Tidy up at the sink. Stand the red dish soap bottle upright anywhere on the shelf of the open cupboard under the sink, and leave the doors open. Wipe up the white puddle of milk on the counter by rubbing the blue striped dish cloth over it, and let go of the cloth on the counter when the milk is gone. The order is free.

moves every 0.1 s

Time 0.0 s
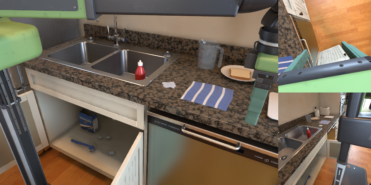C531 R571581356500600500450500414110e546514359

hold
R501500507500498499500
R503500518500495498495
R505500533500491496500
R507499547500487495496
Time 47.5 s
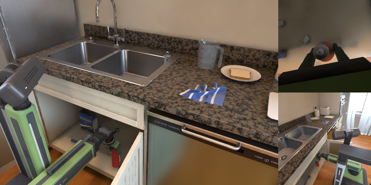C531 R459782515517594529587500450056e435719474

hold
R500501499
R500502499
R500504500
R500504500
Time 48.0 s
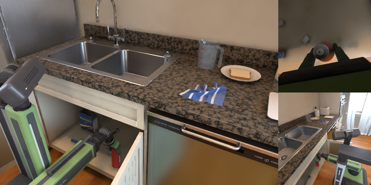C531 R459783515517594530587500450056e435720473

R500505500
R500505500
R500505500
R500505500e500506500
R500505499e500506500
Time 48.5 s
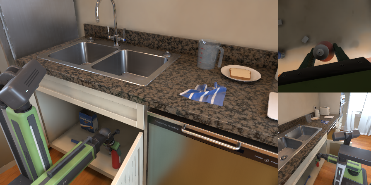C531 R459786515517594530587500450056e435722474

R500505499e500507500
R500499500e499500499
Re500498501
hold
hold
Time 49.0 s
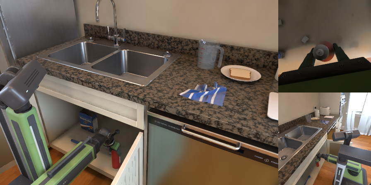C531 R459786515517594530587500450056e435723473

hold
hold
hold
R500500500500500500510
hold
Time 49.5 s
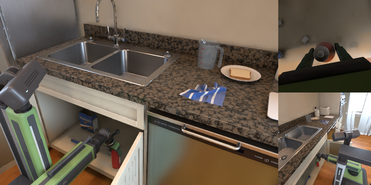C531 R459786515517594530587500450066e435723474

hold
hold
R500501500500500500526
hold
R500500500
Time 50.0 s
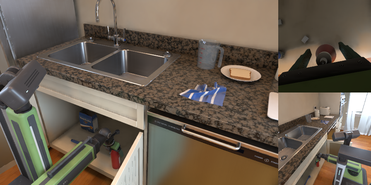C531 R459786515517594529587500450092e435723474

hold
R499500497499500501500
R495503491497500502500
R491505484494500504503
R486507476491500505500
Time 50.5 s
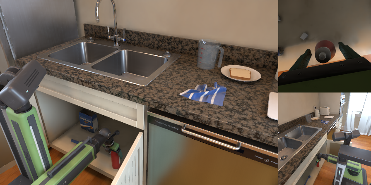C531 R457787512515596525587500450095e435723473

R483508470489500507505
R480508466487500507500
R480506465486500508500
R479505465486500508500
R480503465486500508503
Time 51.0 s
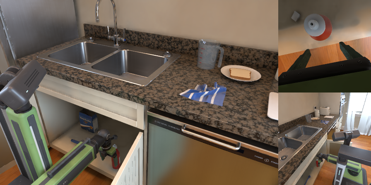C531 R448790497504600506587500450100e434723471

R481501466487500508500
R483499470488500507500
R487498476491500506500
R491498484493500504500
R495499491
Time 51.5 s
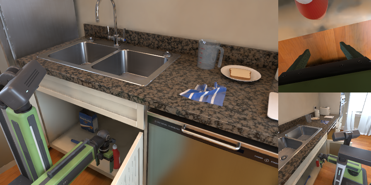C531 R442789486495600492587500450100e433723469

hold
hold
hold
hold
hold
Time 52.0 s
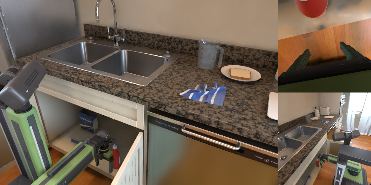C531 R442789485495599491587500450100e433723469

hold
hold
hold
hold
hold
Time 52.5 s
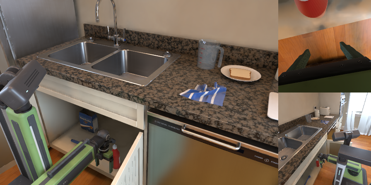C531 R442789485495599491587500450100e433723469

hold
hold
hold
hold
hold
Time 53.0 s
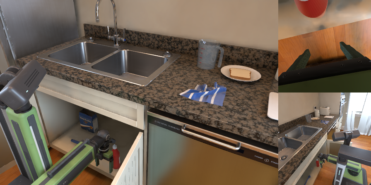C531 R442789485495599491587500450100e433723469

done
